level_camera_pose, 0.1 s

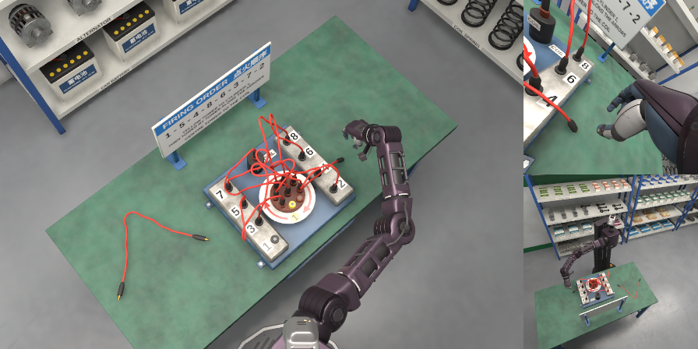R 297 1588 756, -1 100 0, -61 -1 79, 15, tips 13 20 105, 13 59 105, 6 37 62, -8 34 55, -18 33 50. Base. Camera 1744, 1 93 38, 100 -1 0
R574897439499600500439499579015t500500500i500500500m500500500r500500500l500500500 B500500500

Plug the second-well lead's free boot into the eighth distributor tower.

R574902439499600500439499579015l500499500
